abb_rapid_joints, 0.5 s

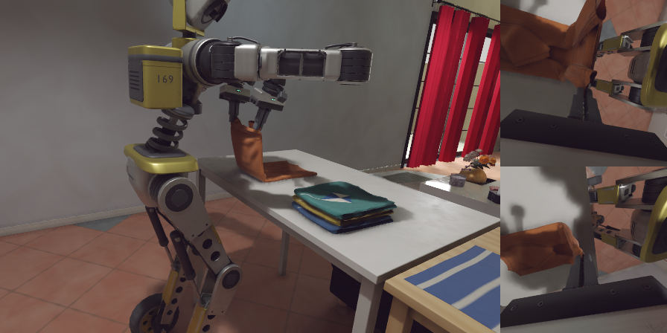R joints 92 47 -91 137 -79 74 -1, 256 -83 966, -15 27 -95, -99 -1 16, 4. L joints 69 44 -67 135 -84 92 -5, 264 89 965, -17 -25 -95, -98 8 16, 4. Torso joints 406. Base. Camera -388 -944 1130, 56 78 -28, 82 -57 6
T_ROB_R: MoveAbsJ [92.3,47.1,-91.1,137.0,-79.3,73.9,-0.7], vmax, fine, tool0;
T_ROB_R: g_MoveTo 4.1;
T_ROB_L: MoveAbsJ [69.0,44.0,-66.9,134.5,-84.5,92.2,-5.0], vmax, fine, tool0;
T_ROB_L: g_MoveTo 4.0;
Set_torso [405.6];
Set_base [0.0,0.0,0.0];

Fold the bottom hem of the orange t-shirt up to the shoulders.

T_ROB_R: MoveAbsJ [94.7,46.4,-87.9,129.1,-74.2,78.0,-6.8], vmax, fine, tool0;
T_ROB_R: g_MoveTo 5.8;
T_ROB_L: MoveAbsJ [73.2,41.5,-64.6,126.4,-81.2,95.3,-9.2], vmax, fine, tool0;
T_ROB_L: g_MoveTo 6.3;
